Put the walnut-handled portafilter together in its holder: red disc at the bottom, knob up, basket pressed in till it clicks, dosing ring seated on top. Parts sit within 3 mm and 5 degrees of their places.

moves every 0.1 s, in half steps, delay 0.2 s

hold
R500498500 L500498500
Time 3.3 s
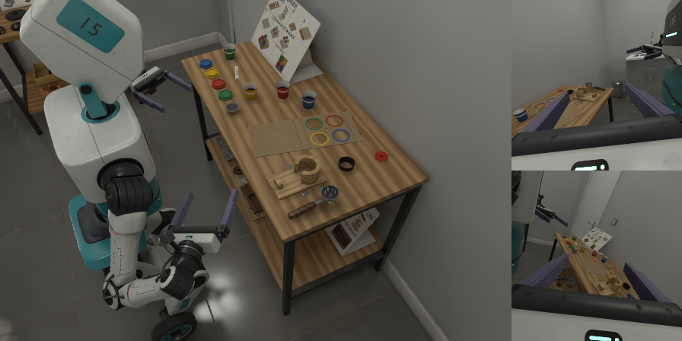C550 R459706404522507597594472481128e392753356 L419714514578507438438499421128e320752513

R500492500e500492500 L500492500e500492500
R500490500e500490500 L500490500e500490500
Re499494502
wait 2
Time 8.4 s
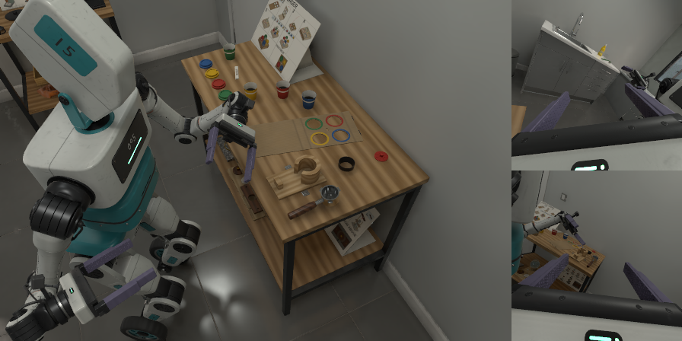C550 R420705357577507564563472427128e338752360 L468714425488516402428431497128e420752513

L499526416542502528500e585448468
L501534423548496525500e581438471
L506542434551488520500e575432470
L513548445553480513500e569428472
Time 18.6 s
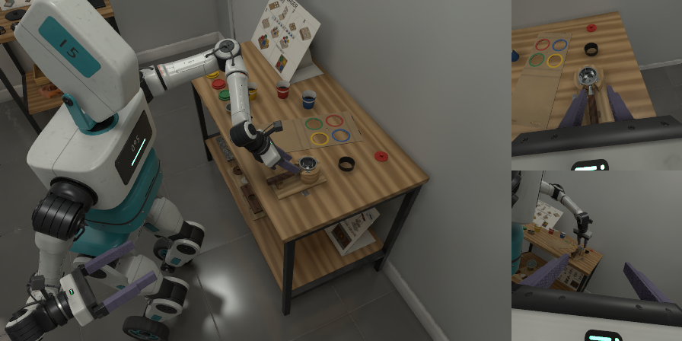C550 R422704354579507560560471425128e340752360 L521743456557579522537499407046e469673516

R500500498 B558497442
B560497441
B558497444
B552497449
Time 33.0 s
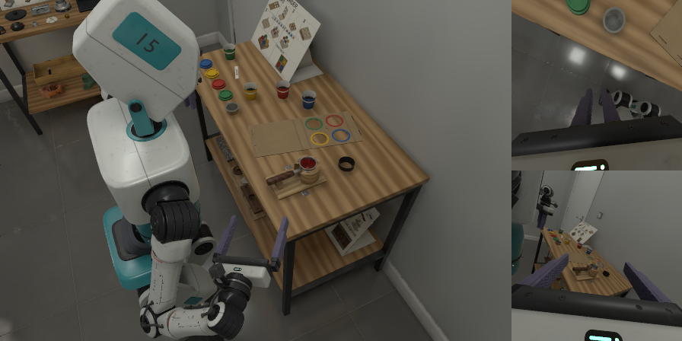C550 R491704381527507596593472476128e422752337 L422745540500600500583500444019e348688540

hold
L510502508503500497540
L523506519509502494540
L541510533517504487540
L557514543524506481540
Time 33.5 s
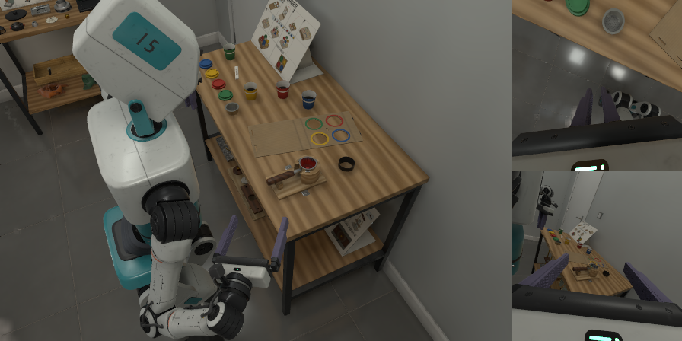C550 R491704381527507596593472476128e422752337 L423745541501600501583499444019e348688541

L566516547526506479540
L570516548528506478529
L572518548529506478500
L573520543529506478500
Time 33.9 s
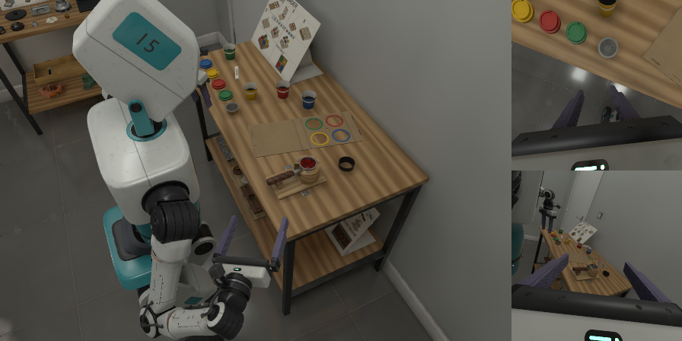C550 R491704381527507596593472476128e422752337 L435748550513598516581499441068e351687543

L572520537528506478500
L567522528526506479500
L552518518520504482500
L533512508514502488500
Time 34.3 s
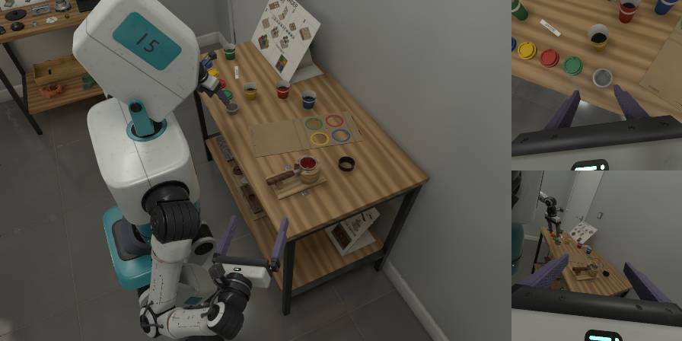C550 R491704381527507596593472476128e422752337 L451753559529589535578500437078e357685546

L515506502
L504502499501502498500
L500500500
hold
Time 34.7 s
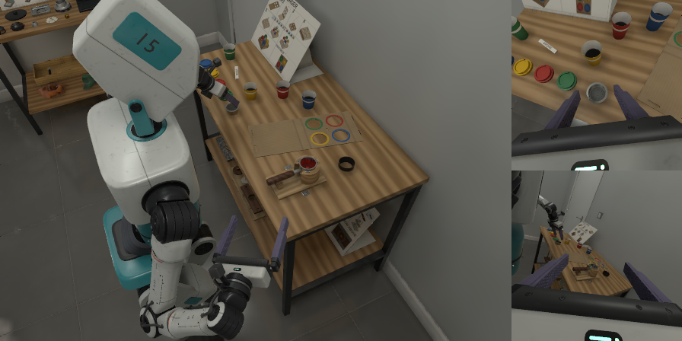C550 R491704381527507596593472476128e422752337 L459756562537582544576500435078e362685548

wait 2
L502500500
hold
L502500501
hold
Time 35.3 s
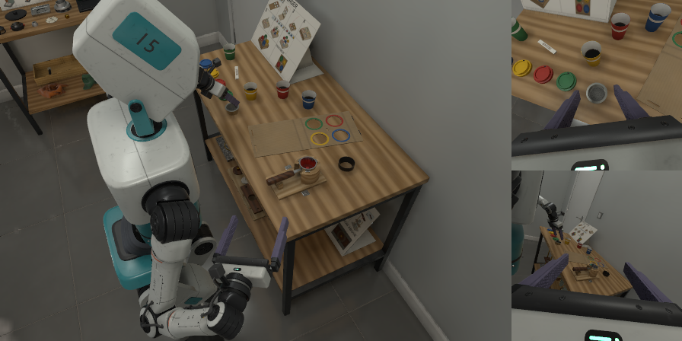C550 R491704381527507596593472476128e422752337 L459756562538582544576500435078e362685548

hold
hold
L504512507
L508528516
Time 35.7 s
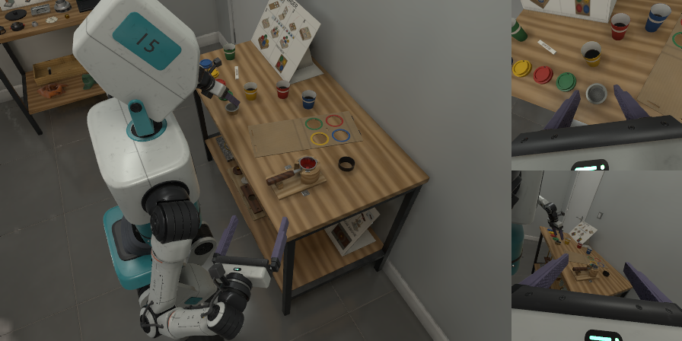C550 R491704381527507596593472476128e422752337 L459756562538582544576500435078e362685548

L509538518
L506542515
L504538509
L501530504
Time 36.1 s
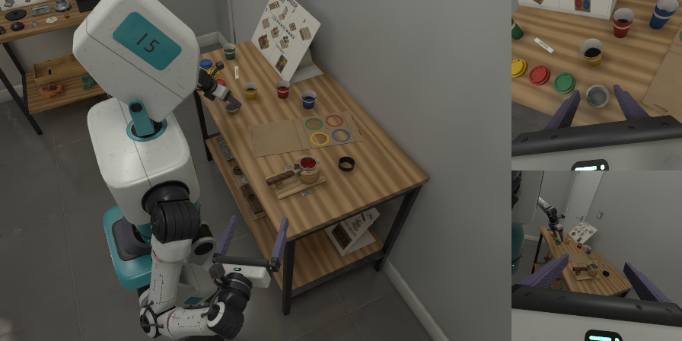C550 R491704381527507596593472476128e422752337 L461762565537582544576500435078e365685549

L500516500
hold
hold
L500500500500500500460
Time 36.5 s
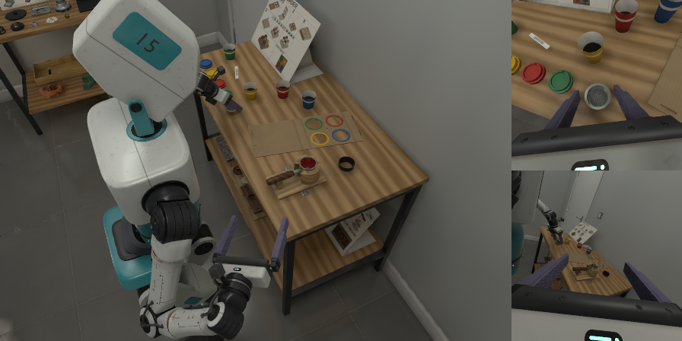C550 R491704381527507596593472476128e422752337 L461768566538582544576500435078e367685550

L500500500500500500460
L500500500500500500460
hold
L500500500500500500460
L500500500500500500490
L500496500500500500490
L501482498500500500490
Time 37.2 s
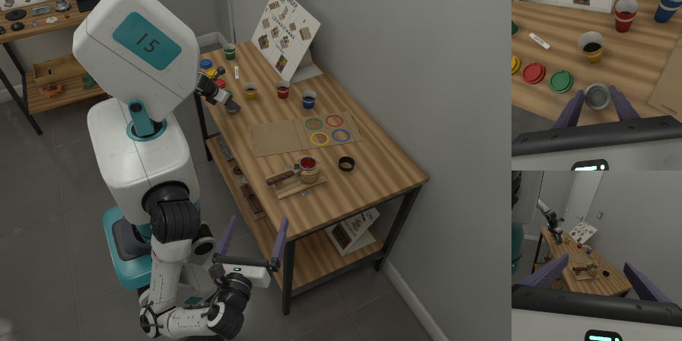C550 R491704381527507596593472476128e422752337 L461768566538582544576500435060e367685550

L505468495
L514462484500506500500
L529460470500512500500
L548460446500520498500e532488510
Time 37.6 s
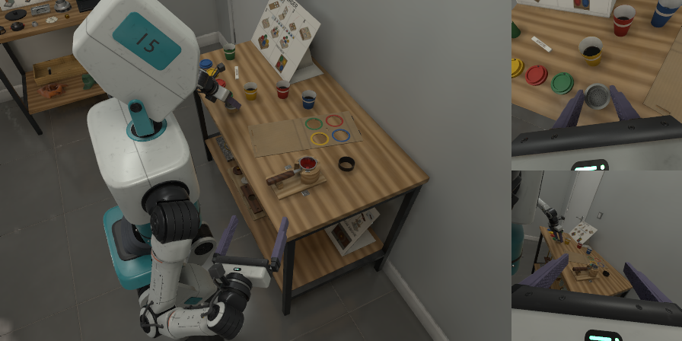C550 R491704381527507596593472476128e422752337 L462764565538582544576500435060e366685550

Re500500500 L564462426501524498500e549484514
L569464416501526498500e562486515
L571466414501528498500e565484512
L569468414499528496500e570480507
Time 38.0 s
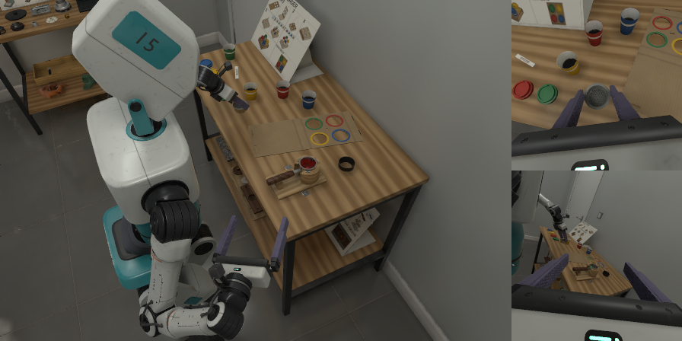C550 R491705381527507596593472476128e422751337 L474754552545581538564500423060e373683552

L568470412499528496500e569480505
L570472412501528496500e575480502
L570472412501528496500e583480493
L570474412500528498500e582482489
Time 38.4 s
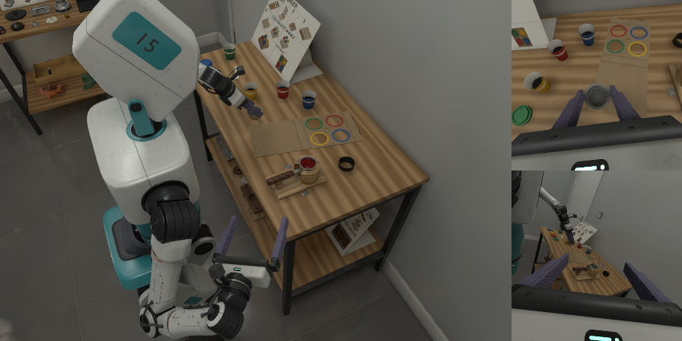C550 R491704381527507596593472476128e422752337 L489747533554580527547499411060e389679554

L568476410500528498500e582484483
L570478410501528496500e579484480
L570480410501528496500e577484476
L567482408499528496500e575488470
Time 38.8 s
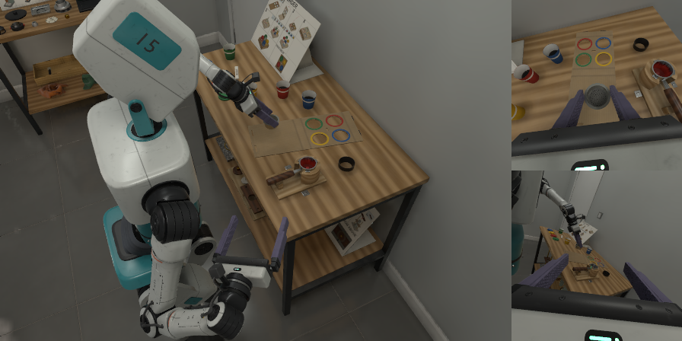C550 R491704381527507596593472476128e422752337 L505742513560579516527499404060e407674552

L567486408499528496500e574494467
L567492408501528496500e573496463
L567496408501526496500e570498459
L564506411499526496500e567510456
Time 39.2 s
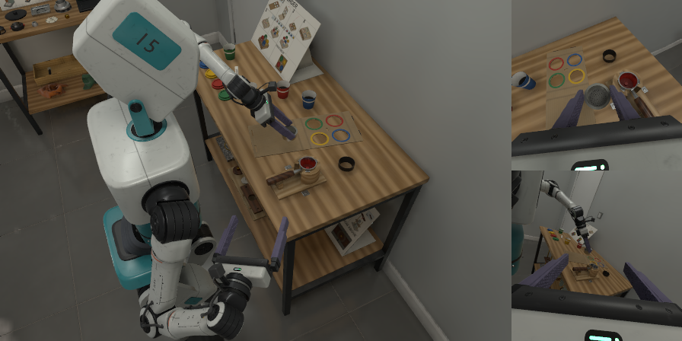C550 R491704381527507596593471476128e422752337 L521738492563577503506499400060e425671545

L559516417499526496500e561514456
L544520437501520496500
L527516462501514498500
L512508482
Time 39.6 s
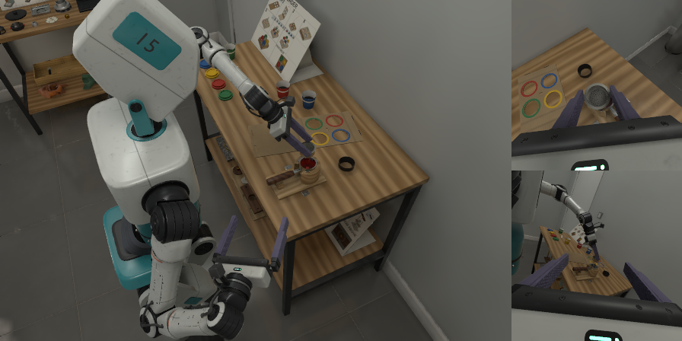C550 R491704381527507596593472476128e422752337 L533740475564576492488499401060e441672535

hold
hold
hold
L495508503
L489516505
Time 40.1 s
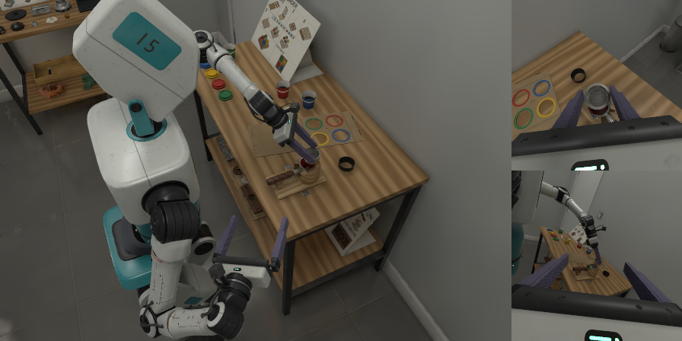C550 R491704381527507596593472476128e422752337 L537742470565575488482500402060e444674532

L487520505
L488518503
L492516502
L497514503
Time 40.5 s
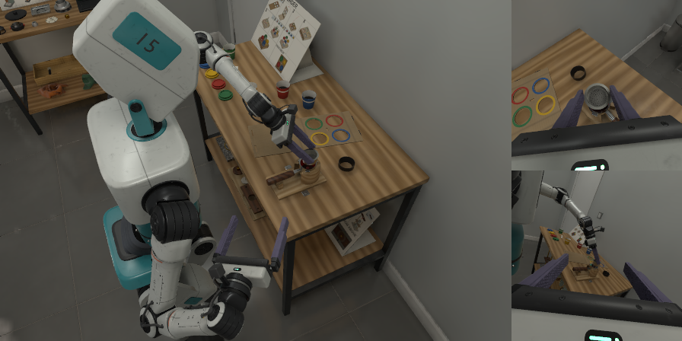C550 R491704381527507596593472476128e422752337 L535745471565575488482500402060e443676533

L498512500
L498510500
L500514500502500508500
L504518501502500514500
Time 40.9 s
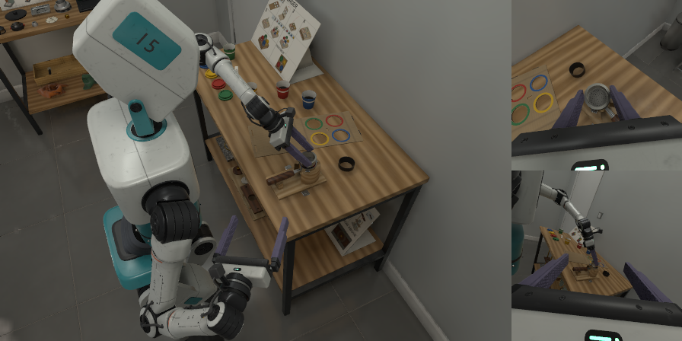C550 R491704381527507596593472476128e422752337 L534747471565575488482500402060e443678534

L506518499502500514500e518486481
L501518498502500510500
L500510498
L500504502500500502500
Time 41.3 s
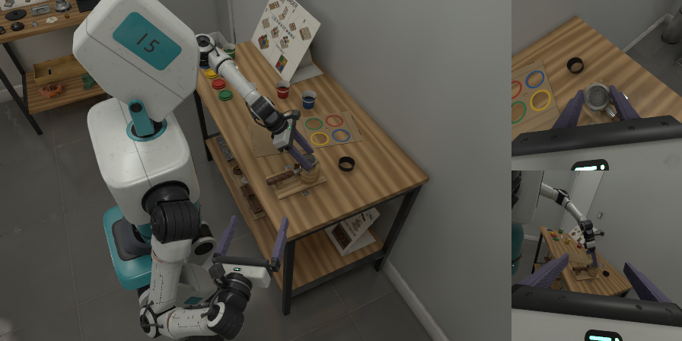C550 R491704381527507596593472476128e422752337 L534752471558581489482500402060e446677531

hold
hold
L500500498500500500510
L500500498500500500509
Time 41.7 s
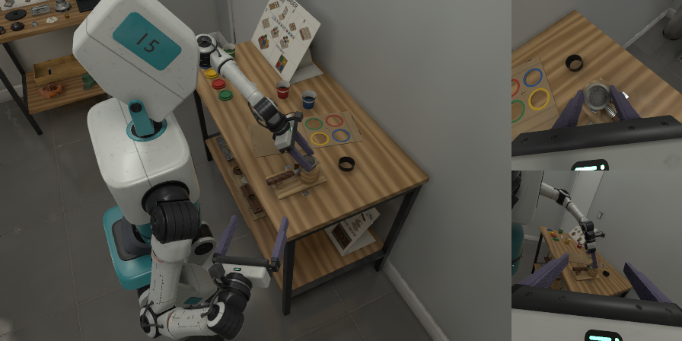C550 R491704381527507596593472476128e422752337 L534753471556582490482500402060e447676530

L500500500
hold
hold
hold
L500498500
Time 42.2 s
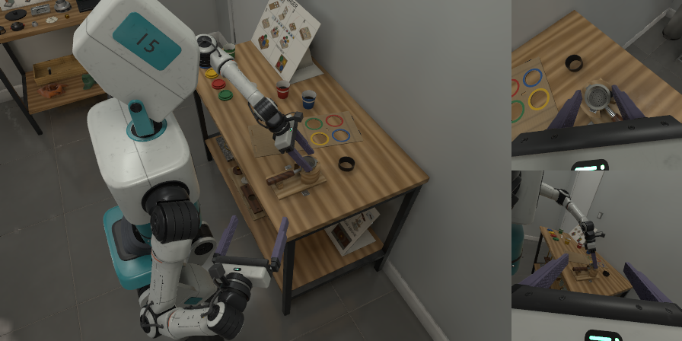C550 R491704381527507596593472476128e422752337 L534753471556582490482500402070e447676530

L502494500
L504490501
L502492500
hold
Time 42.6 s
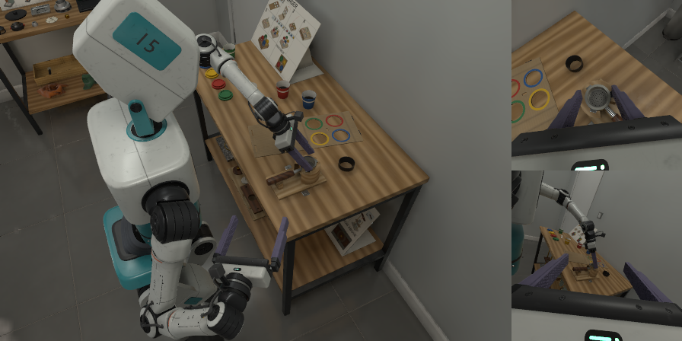C550 R491704381527507596593472476128e422752337 L535752471556582490482500402069e447676530

L500500500
L500500500500500500477
hold
hold
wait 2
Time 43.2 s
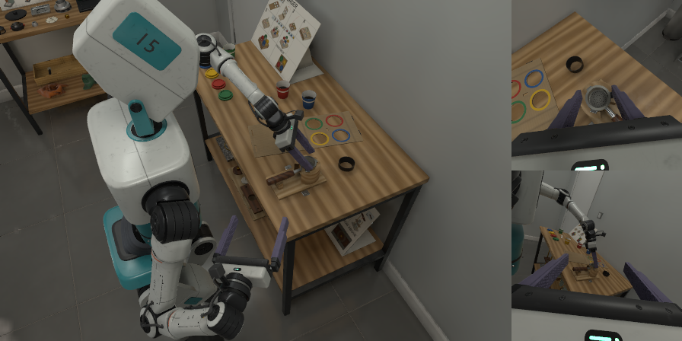C550 R491704381527507596593472476128e422752337 L535751471556582490482500402069e447676530

hold
L502502500
L500508500
L500514500
L500518500
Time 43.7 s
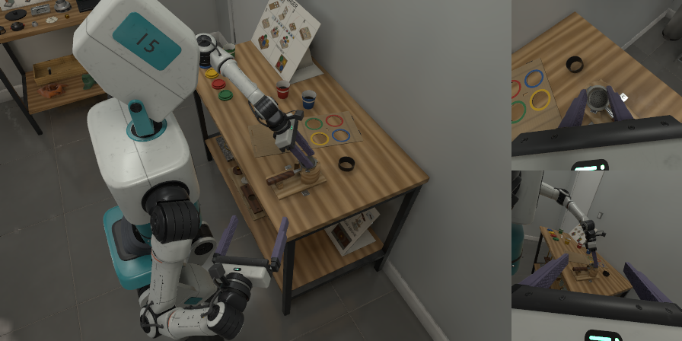C550 R491704381527507596593472476128e422752337 L535751471556582490482500402046e447676530

L500524500
L500532502
L499536502
L499538502
